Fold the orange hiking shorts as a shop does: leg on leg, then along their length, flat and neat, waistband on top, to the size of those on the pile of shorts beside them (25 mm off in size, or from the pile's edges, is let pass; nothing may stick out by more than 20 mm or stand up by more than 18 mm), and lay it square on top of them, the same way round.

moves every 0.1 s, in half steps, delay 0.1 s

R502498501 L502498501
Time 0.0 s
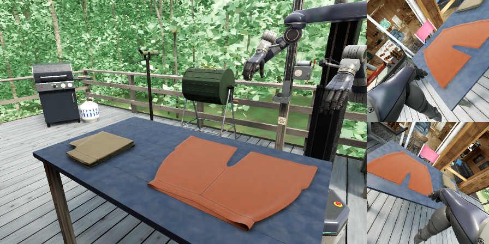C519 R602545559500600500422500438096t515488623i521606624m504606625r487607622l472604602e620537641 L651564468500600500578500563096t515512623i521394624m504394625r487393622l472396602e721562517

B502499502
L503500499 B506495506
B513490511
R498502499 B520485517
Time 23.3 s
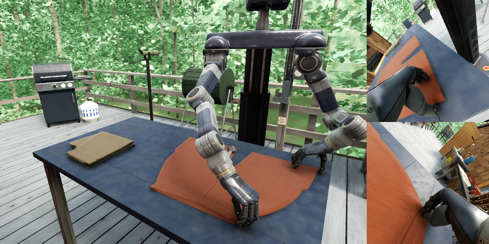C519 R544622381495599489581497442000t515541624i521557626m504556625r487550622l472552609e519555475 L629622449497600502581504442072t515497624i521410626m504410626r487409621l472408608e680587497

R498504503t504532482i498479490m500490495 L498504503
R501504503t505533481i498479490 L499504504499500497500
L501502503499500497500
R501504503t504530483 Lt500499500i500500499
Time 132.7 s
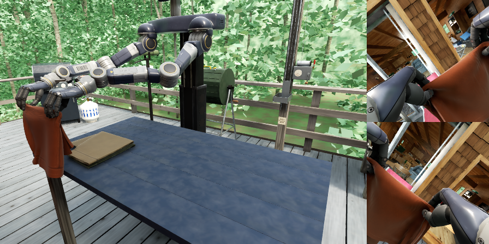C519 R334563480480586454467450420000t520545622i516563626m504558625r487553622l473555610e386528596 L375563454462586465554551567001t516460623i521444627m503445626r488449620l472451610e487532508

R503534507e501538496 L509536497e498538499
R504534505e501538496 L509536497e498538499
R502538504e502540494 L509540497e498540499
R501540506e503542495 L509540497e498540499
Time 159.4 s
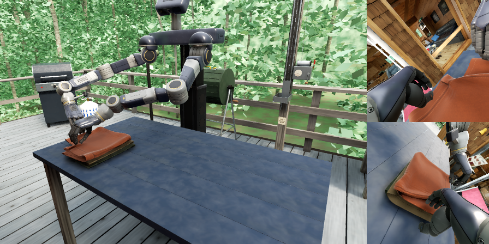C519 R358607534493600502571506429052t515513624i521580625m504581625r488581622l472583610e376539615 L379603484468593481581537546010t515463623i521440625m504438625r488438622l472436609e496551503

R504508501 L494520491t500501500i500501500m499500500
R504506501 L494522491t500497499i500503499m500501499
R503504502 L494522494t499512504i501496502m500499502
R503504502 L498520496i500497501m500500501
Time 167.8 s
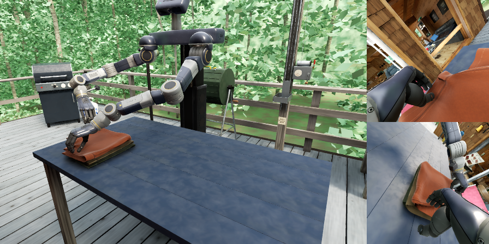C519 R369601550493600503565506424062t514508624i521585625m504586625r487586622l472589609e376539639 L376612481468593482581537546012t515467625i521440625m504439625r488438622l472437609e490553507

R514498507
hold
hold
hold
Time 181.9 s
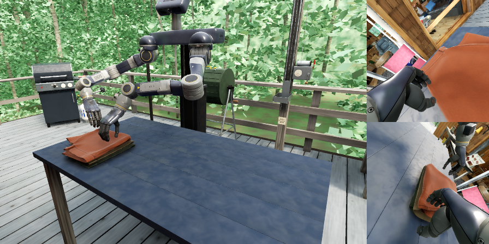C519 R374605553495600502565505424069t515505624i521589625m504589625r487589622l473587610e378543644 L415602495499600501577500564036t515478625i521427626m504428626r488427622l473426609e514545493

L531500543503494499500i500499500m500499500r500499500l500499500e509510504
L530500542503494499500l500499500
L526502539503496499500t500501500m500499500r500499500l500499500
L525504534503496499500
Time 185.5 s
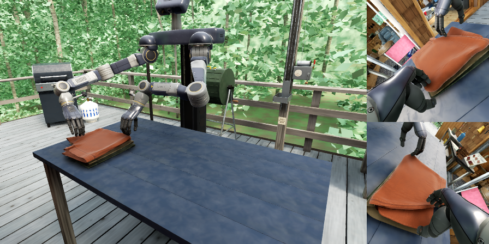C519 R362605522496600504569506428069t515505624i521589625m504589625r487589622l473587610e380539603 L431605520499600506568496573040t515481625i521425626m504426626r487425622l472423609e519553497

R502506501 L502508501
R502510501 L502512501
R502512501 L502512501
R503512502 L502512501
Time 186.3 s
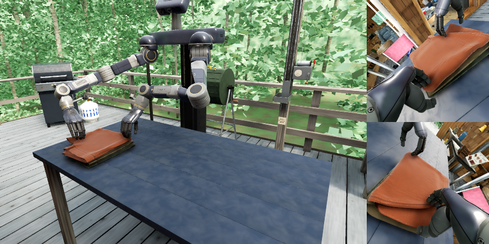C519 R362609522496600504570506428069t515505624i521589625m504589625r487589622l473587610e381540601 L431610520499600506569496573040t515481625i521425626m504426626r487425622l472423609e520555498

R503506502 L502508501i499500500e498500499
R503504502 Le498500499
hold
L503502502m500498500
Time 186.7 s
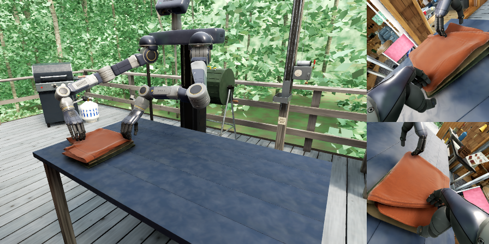C519 R362611522496600504570506428069t515505624i521589625m504589625r487589622l473587610e382541600 L431611520499600506569497573040t515481625i521425626m504426625r487425622l472423609e520556498

hold
Li500499500
R502502501 L502504501i500499499
R502504501 L502506501
R503504502
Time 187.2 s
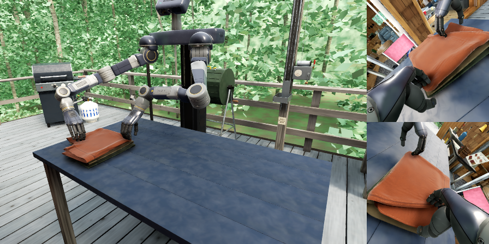C519 R362612522496600504570506429069t515505624i521588625m504589625r487589622l473587610e382541600 L431611520499600506569497573041t515481625i521425625m504425625r487425622l472423609e520556498

R502504504i501500500 L503504502m499499501
R501504503500500500500 L503506502
R502504501 Li500501501
R503506502 L502506501
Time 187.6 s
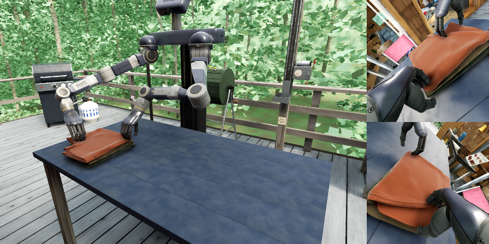C519 R362612522496600503570505428068t515505624i521588625m504589625r487589622l473587610e382542600 L431612520498600506569497573041t515481625i521424625m504425625r487425622l472423609e520556498

Rm499500501
R501506503i501501500 L502506501m500499501
hold
R502508504 L502506501i501500500
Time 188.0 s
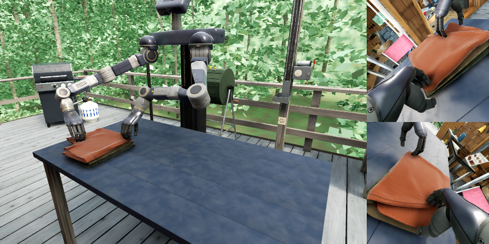C519 R362612522496600503570505428068t515505624i521588625m504588625r487589622l473587610e383542599 L431612520498600506569497573040t515481625i521425626m504426625r487425622l472423609e520556498

L502508501
hold
Lm501498501
Ri501502500m499501501
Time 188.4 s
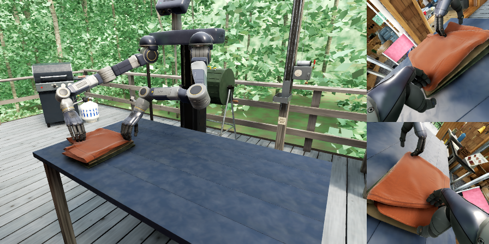C519 R362612522496600503570504428068t515505624i521588625m504588625r487589622l473587610e383542600 L431612520498600506569497573041t515481625i522425625m504425626r487425622l472423609e520556499

hold
Rt500499500i501503500m499502501r500501500l500504499 Lt500501500i499499500m500497500r500499500l500499500
R501506503 L502502501
R501504503t500498500i501504500m500504501r500502500l499505498 L502500501t500502500i499498500m499496500r500498500l500498500
R502502501 L502496501i500498500
R503498502t500498500i501504500m500505500r500502500 L502494501t500502500i500497500m500496501r500498500l500498500
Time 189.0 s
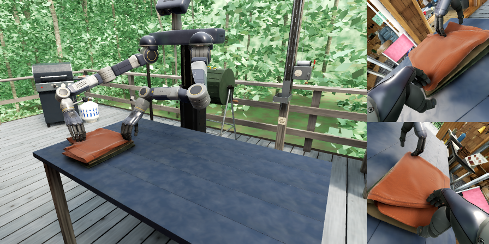C519 R362612522496600503570504428070t515504624i521589625m504589625r487590622l473591609e383542600 L431612520499600506569497573043t515482625i521424625m504423625r487424622l472422609e520556498

R503494502i500504500 L502492501i500497500
R503488502m499504500 L502486501m500498500
R504480505 L499478502
R504472508i500499500 L497474505
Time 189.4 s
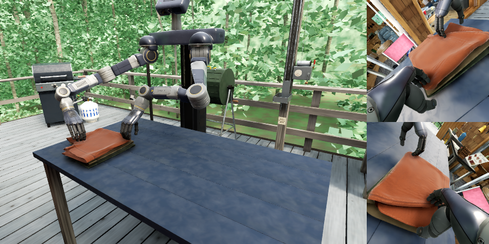C519 R362611522496600504570505428075t515503624i521593625m504593625r487591622l473589609e382542601 L431610520499600506569496573048t514484625i521421625m504420626r487422622l472420609e519556498

R505472513i500498500m500499500 L494474508i500501500m500501500
R506478516t500501500i500497500m501497500 L492480512t501498500i500501500m500501500r500501500l500501500
R508488524t500506500m501499499r500497500l500501500 L487488515t501500500i500502500m500503500
R509494533t500501500i500498500m501497500r500499500l500503499 L481496521t500499500i500502500m500503500e469496503
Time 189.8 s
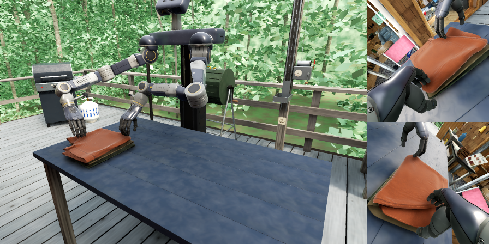C519 R363606524496600504570506429075t515502624i521592625m503593626r487591622l473589609e379541605 L429605522499600506569496573047t515483625i521422625m504421626r487422622l472420609e517555498

R511498544t500504500i500497500m500499500 L472500527t500495499i500502500m500502500r500505500l500505500e459496507
R514498551t500499500i500499500r500500499l500501500 L467500531t500499500i500501500r500501500l500501500
R514500548i500499500m500498500r500499500e492502545 L470500530i500501500m500501500
R512500539503498499500t500499500r500499500e497500534 L478500526t500501500r500499500l500499500
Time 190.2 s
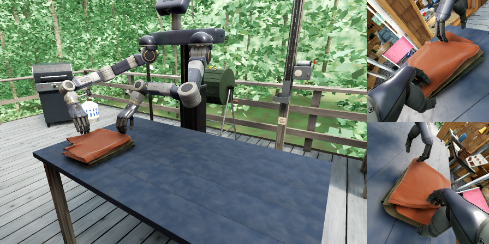C519 R365605533495600504570506428069t515506624i521589625m504591625r487590622l473592608e377543617 L423605527499600506569496573042t515480624i521424625m504423625r487425622l472424609e508554499

R509500526e499502519 L487502515i500501500m500502500
R507502512 L496504507m500501500
R503504502 L499508502
R502510501 L502512501
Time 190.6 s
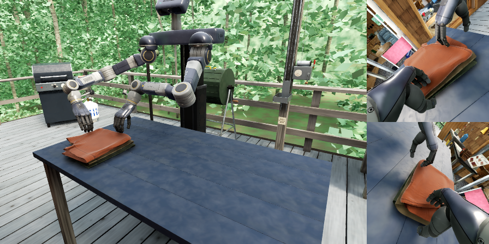C519 R366606539496600505570506429069t515505624i521589625m504589625r487589622l473590609e377543623 L419606531499600506568496573041t515481624i521424625m504425625r487424622l472422609e503555501

R502514501 L503514499
R503514502 L503514499
R504514501 L503514499
R503514499 L504514501
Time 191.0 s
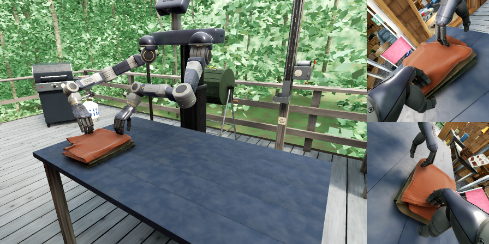C519 R366609539496600505570506429069t515505624i521589625m504589625r487589622l473590609e377544623 L419609531499600506569496573041t515481624i521425625m504425625r487424622l472422609e504556502

R502512501 L503514502
R502508501 L502510501
R503504499 L502506501
hold
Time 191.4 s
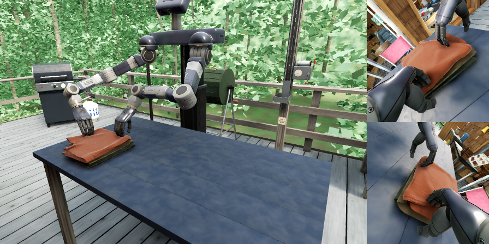C519 R366612539496600505570506429069t515505624i521589625m504589625r487589622l473590609e378546622 L419612531499600506569496573041t515481624i521425625m504425625r487424622l472422609e504557503

R502500501
hold
hold
R502504501i499499500 L503502499
hold
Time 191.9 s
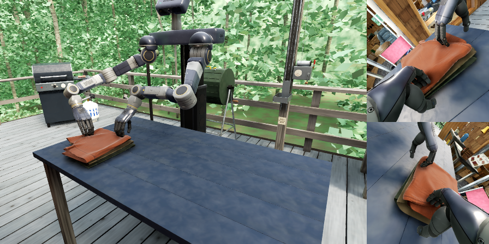C519 R366612539496600505570506429069t515505624i521589625m504589625r487589622l473590609e378546622 L419612531499600506569496573041t515481624i521425625m504425625r487424622l472422609e504557503

R502504501 L502504501
R502506501m499500500 L502504501i500501500
L502504501r500501500
hold
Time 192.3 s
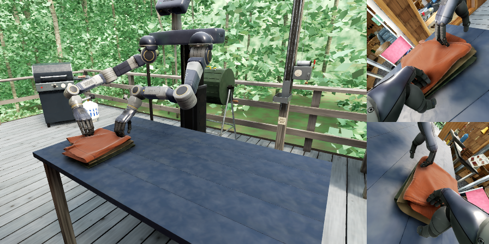C519 R366612539496600504570506429068t515505624i521588625m504588625r487589622l473590609e378546622 L419612531499600506569497573041t515481624i521425625m504425625r487424622l472422609e504558503

R501506503m500501501 L502504501
Li501500500
R500508500i501500500 L502506501
hold
R501506503
L502506501
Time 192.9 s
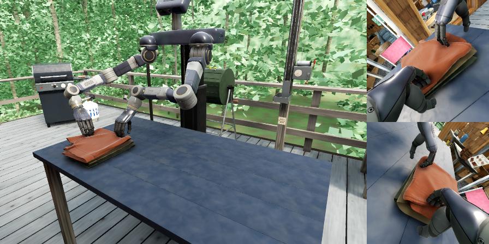C519 R366612539496600504570505429068t515505624i521588625m504588625r487589622l473590609e378546622 L419613531499600506569497573041t515481624i521426625m504425625r487425622l472422609e504558503

Li500499500
R502506501i500500501
Rm500502501 L503506502503500499500r500499500
hold
Rt500499500i500501500m500503501r500501500l499502499 Lt500501500i500498500m500498500r500498500l500499500
R502506501 L503504502
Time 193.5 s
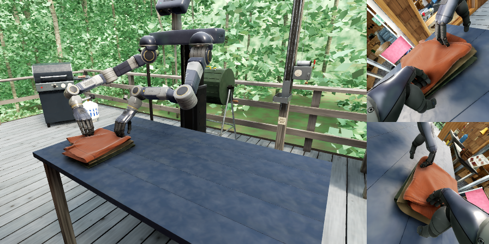C519 R366612539496600504570505429068t515505624i521588626m504588625r487589622l473590609e378546622 L419613531498600506569497573041t515481624i521425625m504425625r487424621l472422609e505558503

R502504501t500498500i500503500m500505500r500502500l499503499 L502502501t500502500i500496501m500497501r500497500l500498500
R502502501t500498500 L502500501m500497501
R502498501t500497500i500505499m500506500r500502500l500505498 L502496501t500502500i500496501m499496501r500497500l500498500
R503494499m500506500r500502500l500503499 L500492500
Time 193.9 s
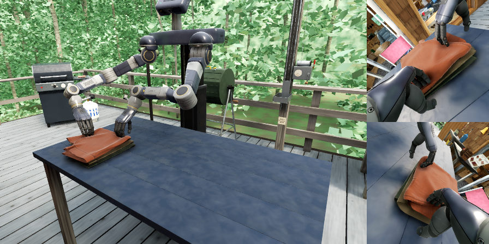C519 R366612540496600504570505429072t515503624i521590626m504590625r487591622l472591609e378546622 L419613531499600506569496573045t515483624i521423626m504423625r487422621l472421609e505558503

R503488499t500498500i500505499m500506500r500502500l500503499 L500488500
R502480501 L499478502i500498499r500500501
R501472503t500499500i500501500r500501500l500502499 L497472505i500499499m500499500r500501500
R499470504i500499500m500498500r500501500 L494474508i500501499m501501500
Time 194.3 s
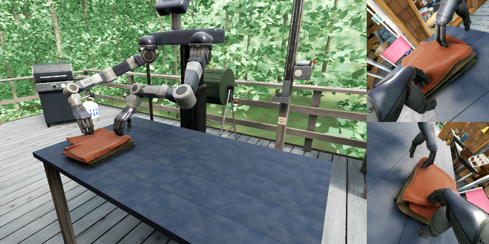C519 R366609539496600505570506429080t515501624i521595625m504597625r487593622l472594607e378545622 L419609531499600507568496573048t515484624i521420626m503420626r487421622l472420609e504557503

R497472505t500499500r500501500 L492480509i499500500m501500500r500502500l501502500
R495474504497502501500 L485488512t500495499i500502500m501502499r500504500l501504500
R493476503496502502500t500499500r500501500l499503499 L477494516t500499500i500503500m500503500r500501500l500501500e468490508
R490478501495502504500 L468498522t501494500m500502500r500503500l500503500e459490514
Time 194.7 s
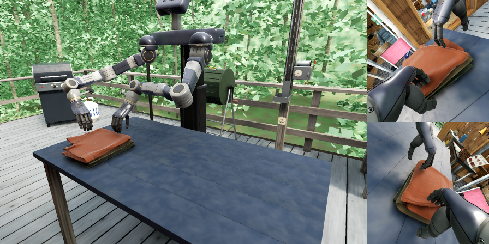C519 R365603540495600504570506428079t515500624i521594625m504594625r487594622l473592608e377543624 L416606533499600507569496573045t515482624i521421625m504422625r488424622l473422609e500556504

R487478498493500503500r500501500l499503499 L463500526t500501500i500503500m500502500r500499500l500499500e458492520
R481480497493500503500 L466500525t500496500r500501500
R480482494495502504500t500499500i500501501m500501500r500501500 L471500522t500502500m500502500l500499500
R480482491496502502500l500501500 L482500512
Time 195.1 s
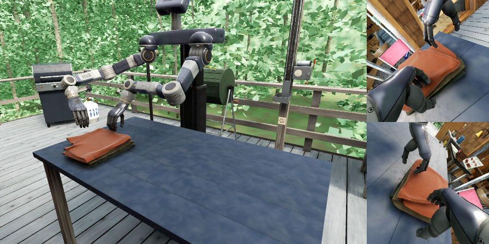C519 R360599539493600499569504428080t515499624i521594625m504594625r487595622l472596607e376542625 L408606539499600507569496573040t515480624i521425625m504424625r488424622l473422609e491554507

R476484489496502502500i500501500 L494500506
R475486488495500504500 L501504503
R475486488495500504500r500501500e496486481 L503510499
R473488489496502502500l500502499e497484479 L503514499
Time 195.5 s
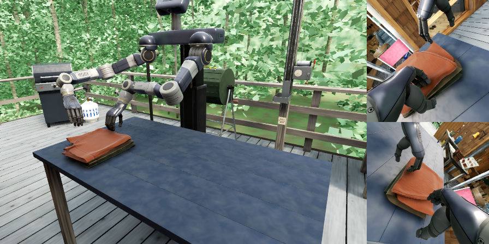C519 R354596536491600496569503427082t515499624i521595625m504595625r487595622l472595607e376540623 L405607540499600507569496573041t515481624i521425625m504425625r488425622l473422609e489554509

R475492490496502502500 L504516501
R478492490496500502500 L503516502
R480494491496500502500t500499500m500501500 L503514499
R484496492 L503512499
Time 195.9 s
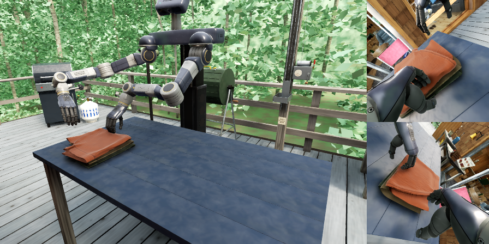C519 R348594534490599493568501427082t515498624i521595625m504595625r487596622l473595607e375537618 L405610540499600507569496573041t515481624i521425625m504425625r488425622l473422609e489556510

R487496494499502502500 L503510499
R493496496 L503506502r500499500
R500498500499500502500 L503502502
hold
